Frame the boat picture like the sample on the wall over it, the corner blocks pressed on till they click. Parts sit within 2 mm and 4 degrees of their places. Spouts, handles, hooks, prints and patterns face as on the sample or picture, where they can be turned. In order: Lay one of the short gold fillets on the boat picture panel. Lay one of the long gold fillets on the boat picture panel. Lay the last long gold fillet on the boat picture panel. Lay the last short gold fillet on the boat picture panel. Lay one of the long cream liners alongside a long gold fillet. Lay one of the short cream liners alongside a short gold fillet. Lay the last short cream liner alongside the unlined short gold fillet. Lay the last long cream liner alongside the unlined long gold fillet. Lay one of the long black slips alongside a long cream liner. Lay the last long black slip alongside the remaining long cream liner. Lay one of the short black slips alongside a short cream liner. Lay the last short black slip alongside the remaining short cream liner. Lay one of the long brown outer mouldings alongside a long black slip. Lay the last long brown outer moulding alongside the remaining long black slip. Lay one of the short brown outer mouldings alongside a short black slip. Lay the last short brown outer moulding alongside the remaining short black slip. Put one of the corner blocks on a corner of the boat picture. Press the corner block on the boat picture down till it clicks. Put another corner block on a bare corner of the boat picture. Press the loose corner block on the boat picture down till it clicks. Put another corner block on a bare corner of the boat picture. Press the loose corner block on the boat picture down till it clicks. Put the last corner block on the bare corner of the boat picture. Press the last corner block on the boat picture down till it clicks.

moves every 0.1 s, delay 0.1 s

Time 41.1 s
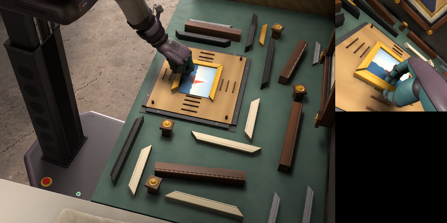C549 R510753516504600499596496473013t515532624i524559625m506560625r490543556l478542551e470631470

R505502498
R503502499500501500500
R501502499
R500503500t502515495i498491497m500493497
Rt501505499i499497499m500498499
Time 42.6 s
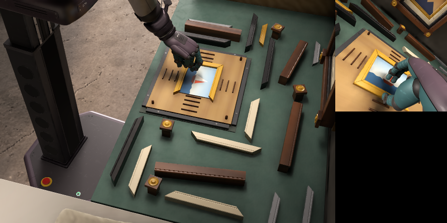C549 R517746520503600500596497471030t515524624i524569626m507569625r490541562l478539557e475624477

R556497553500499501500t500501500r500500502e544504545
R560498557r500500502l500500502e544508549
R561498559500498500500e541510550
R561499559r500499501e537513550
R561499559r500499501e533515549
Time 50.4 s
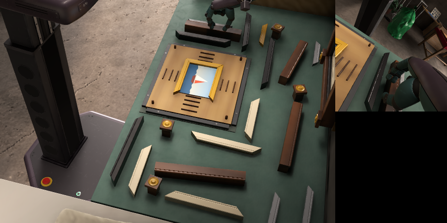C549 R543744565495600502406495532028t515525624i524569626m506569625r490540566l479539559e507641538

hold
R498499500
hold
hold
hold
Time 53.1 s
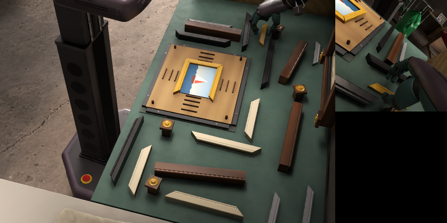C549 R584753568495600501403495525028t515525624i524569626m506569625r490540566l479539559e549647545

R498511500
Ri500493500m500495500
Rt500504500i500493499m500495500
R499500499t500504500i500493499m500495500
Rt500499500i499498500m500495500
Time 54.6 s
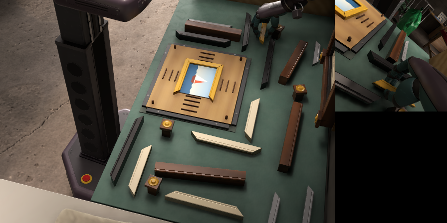C549 R583752567495600501404495527012t515532624i523559625m506560625r491540560l479540554e549643543

R466467465500520500500r500501498l500501498e484443463
R455479453500527500500e480447453
R447489445500532500500e475452446
R442495440500536500500t502520493r499501499l500501499e471459441
R440498438500537500500e467465440
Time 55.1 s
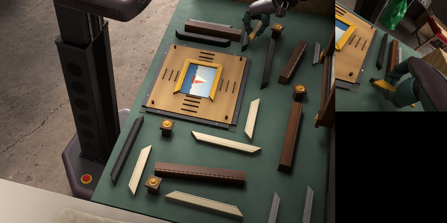C549 R568742551496600502418496557012t515532624i523559625m506560625r491541558l479541552e541621524

R439499438501537500500e464470440
R439499438501537500500r500501499l500500499
R439499438500537501500
R439499438500537501500
R439499438500537501500r500501499
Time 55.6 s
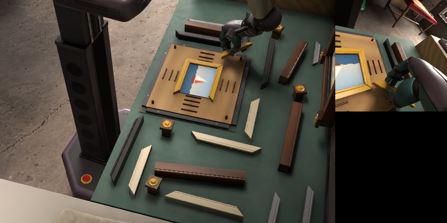C549 R545742526498600504457495590012t515532624i523559625m506560625r490542556l478541551e525611500

R439499438500537500500e434490439
R440500440500536500500e425494440
R443499443500534500500e420497445
R451499450500530500500e426499457
R460500460500525500500
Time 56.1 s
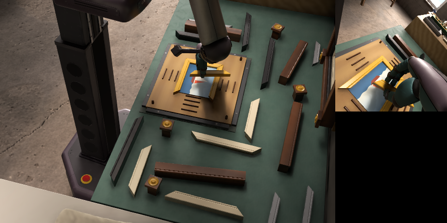C549 R522742502500600505505495600012t515532624i523559625m506560625r490543556l478541551e496608477

R472503473500517500500
R483508484500510500500
R492516492e488515486
R497522497499502500500e491521484
R499524500e494524484
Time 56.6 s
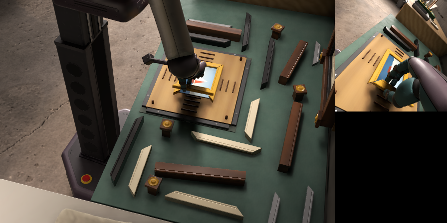C549 R513745492501600505525495597012t515532624i523559625m506560625r490543556l478541551e485612470

R499521500
R499514501
hold
hold
hold
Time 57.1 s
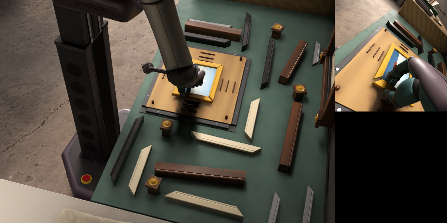C549 R513752492501600504525496597012t515532624i523559625m506560625r490543556l478541551e485617467

hold
hold
Rt501520493
R500500501
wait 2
R500500505500501499500
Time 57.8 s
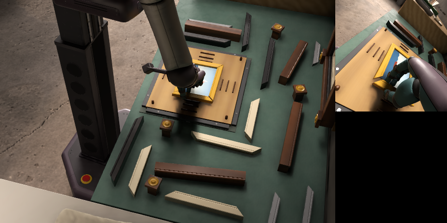C549 R513752492501600504525496597012t514532624i523559625m506560625r490543556l478541551e485618467

R501501508500503497500e488503495
R502502510e484506493
R502502510500503497500
R501502508
R501502505
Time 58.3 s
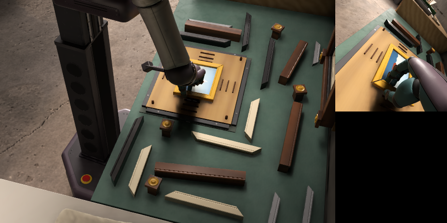C549 R514753495504600504528495596012t514532624i523559625m506560625r490543556l478541551e481619465

R500503503
R500503502t501515495i499492497m500493497
R499503501t500505499i500497499m500497499
R499502501t500499500i500501500m500501500
Rt500497500i500503500m500504500
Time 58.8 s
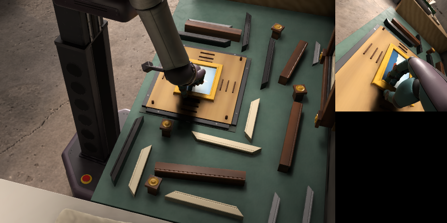C549 R514754496504600504529495596014t514530624i524560625m506560625r490543556l478541551e480621464

R499500501t500496500i500506500m500506500
R500494500t501495500i500508500m500506500r500500503l500499504
R501487498t501495500i500505500r500499504l500499503
R505482492t501496500r500498507l501498506
R509480483499500500500t501496500i500504500m500505500r500499504l500500503
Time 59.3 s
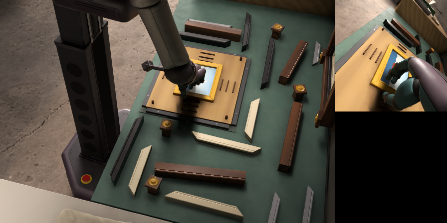C549 R515752495505600504528495596027t514525624i523567625m506567625r490542559l478540554e480619464

R517484470499500501500t500498500m500504500r500500504l500500503
R524491458r500500502l500500502
R530496447498500502500r500500502
R534499440498500502500r500500502
R536499436498501502500r500500502l501500501
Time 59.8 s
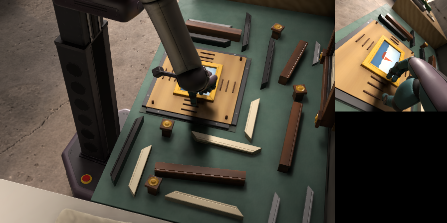C549 R523748481503600503529496596033t515522624i524571625m506571625r490541564l478540558e483617467

R537500436498501502500r500499501
R535500439498501502500r500499501
R532500445497500502500l500499501
R526504455498500502500e521528498
R519508466
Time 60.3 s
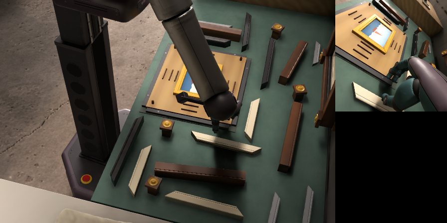C549 R538748454500600500529500596034t515522624i524571625m506571625r490540566l479539560e493629465

R512511479
R506511489499500500500
R502508497
hold
hold
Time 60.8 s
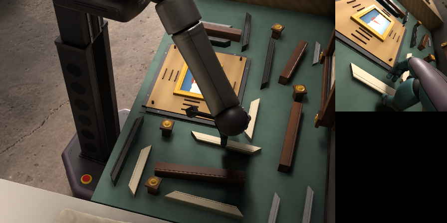C549 R542752449499600500529500596034t515522624i524571625m506571625r490540566l479539560e496635464

hold
hold
R499505501
R499510500499500500500
R499514500
R500513500t500504500i500495500m500495500
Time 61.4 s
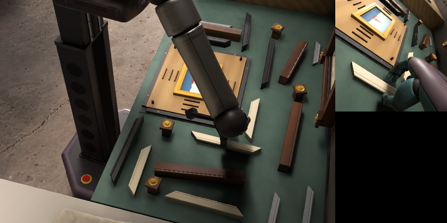C549 R542755448499600499529501596034t515522624i524571625m506571625r490540566l479539560e497637464

R500509501
Rt500504500i500495500
R499501501t500504500i500495500m500495500
Ri500495500
Rt500504500i500495500m500495500
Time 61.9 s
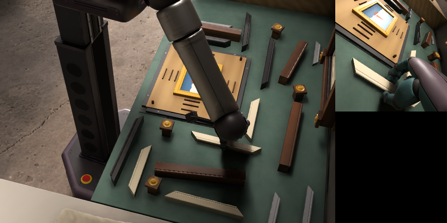C549 R542757448499600499529501596022t515527624i524564626m506564625r490540566l479539560e497639463

Ri500498499m500499499
Rt501512497i499495498m500496498r500501498l500501498
Rt502520494i499492497m500493497r500500497l501500497
Rt502521493i498490497m500491497l501501497
R500498501t502521493i498488497m499489496r500500497l501501497
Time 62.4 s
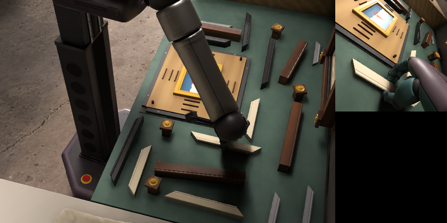C549 R542757448499600499529501596019t515529624i524563625m507564625r490540564l479539557e497639463

R500491501r500500497
R500482502500501500500i499488496r500500497l500500498
R500471508500505500500r500500497l500500498
R500465516500512500500
R501468530500521500500m500490496r500501497l500501498
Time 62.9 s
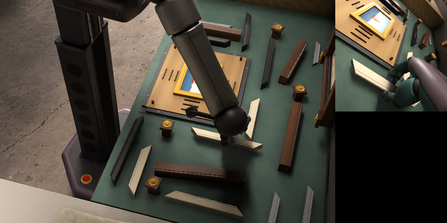C549 R542750450499600499534502594018t515529624i524562625m506563625r490540559l479540554e495632464

R502476542500531500500
R504486555500540499500e478456511
R505493563500547499500r499501498l500501498
R505497568500551499500
R503499568501552500500
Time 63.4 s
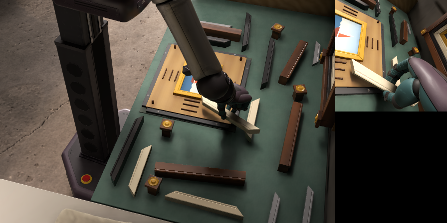C549 R544744471500600499577501563018t515529624i524562625m506563625r490542556l478542551e486616468

R501500565501549501500t503521493r500502499
R499500561501544502500e418561466
R500499556500542501500e425585467
R502497553499541500500e446598474
R505499546499539499500e473599484
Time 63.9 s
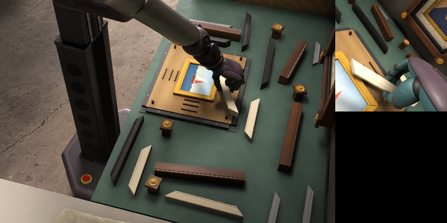C549 R544745494497600501599503512018t515529624i524562625m506563625r490543556l478542551e463629459

R505506538499533498500
R503513526499524499500
R501516516
R500514508499506500500
hold
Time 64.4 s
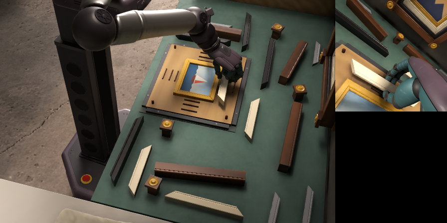C549 R545749506499600501597502475018t515529624i524562625m506563625r490543556l478542551e458661455

hold
hold
hold
R497501501499501500500
R495502502499501499500
R493503503499502499500
